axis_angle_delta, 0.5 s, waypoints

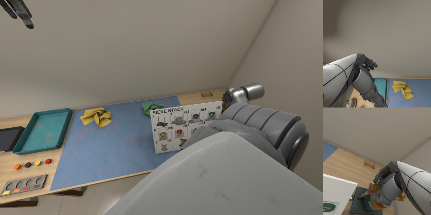R 190 -710 184, -2 0 -100, 62 -78 -1, 30, tips 15 28 134, 25 74 135, 6 73 135, -12 75 132. L 690 -61 671, 0 0 -100, -100 0 0, 104, tips 9 10 133, 25 -112 135, 6 -113 135, -11 -113 131. Base. Head -43 52. Camera 108 -55 784, 45 -43 -79, -69 -73 0

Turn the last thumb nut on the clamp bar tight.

right position: -0.1 0.0 0.1; rotation: 0.02 -0.01 1.00 59.4; thumb: 0.0 0.1 0.0; index: 0.0 0.0 0.0; middle: 0.0 -0.1 0.0; ring: 0.0 0.0 0.0
left position: 0.1 0.0 -0.1
base: 0.0 0.0 0.0
